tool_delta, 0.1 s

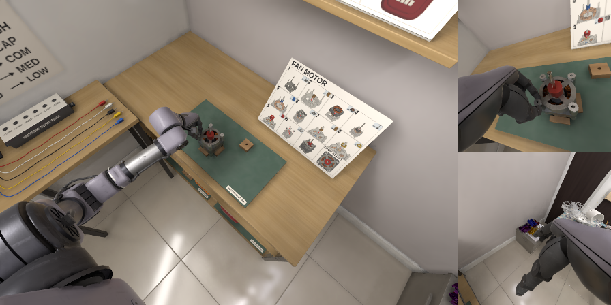R 430 587 -134, 11 94 32, 94 1 -35, 96, tips 15 -12 123, 26 105 124, 5 106 125, -16 106 122, -40 102 103. L -128 731 455, 17 98 -11, -22 -8 -97, 2, tips 14 -34 123, 21 -58 125, 5 -44 68, -11 -40 60, -27 -37 55. Base. Head 43 63. Camera 833, 0 89 45, 100 0 0

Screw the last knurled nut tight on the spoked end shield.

R500500500500500500500 L501499499491497550498t503487495i499514495m500500497r500499497l500499499 B500500500
